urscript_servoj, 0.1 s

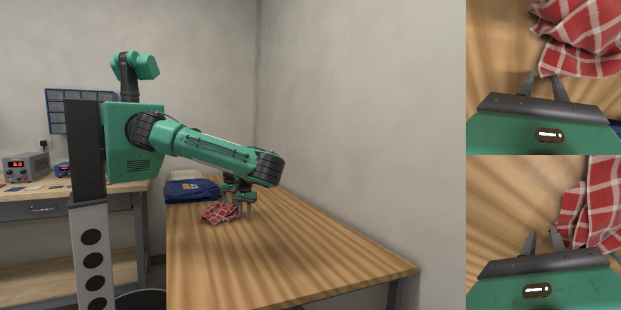R joints 69 46 -95 109 -111 76 36, 507 -203 27, -1 0 -100, -50 86 1, 30. L joints 82 10 -111 90 81 -68 -23, 526 -36 26, 0 0 -100, -96 29 0, 38. Torso joints 681. Base. Camera -98 -1018 477, 54 83 -15, 84 -55 1
servoj([1.2056, 0.7966, -1.6636, 1.8980, -1.9316, 1.3270, 0.6320]) # right
rq_move(185) # right
servoj([1.4274, 0.1775, -1.9319, 1.5758, 1.4109, -1.1907, -0.4080]) # left
rq_move(167) # left
set_torso([0.681])
set_base([0.000, 0.000, 0.0000])

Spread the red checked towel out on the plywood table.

servoj([1.1825, 0.7854, -1.6716, 1.8786, -1.9552, 1.3064, 0.6326]) # right
servoj([1.4036, 0.1712, -1.9407, 1.5534, 1.3929, -1.1753, -0.4134]) # left
set_base([0.000, 0.000, -0.0005])
